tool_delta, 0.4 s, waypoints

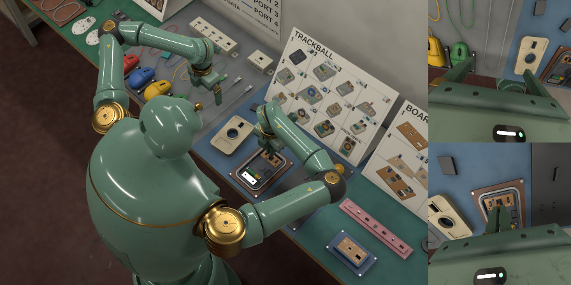R 51 1487 889, 0 100 0, 69 0 -73, 5. L -156 1398 1082, 1 100 0, 67 -1 -74, 110. Base. Camera 1551, -8 84 53, 100 9 0

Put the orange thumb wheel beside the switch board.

R500500513500499500495 L500500500
